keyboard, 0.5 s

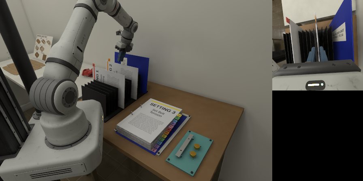R -134 371 1084, -40 92 6, 62 22 75, 14. Base. Camera 609, -4 49 87, 100 8 0

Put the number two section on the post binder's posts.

> a4 f33 s6
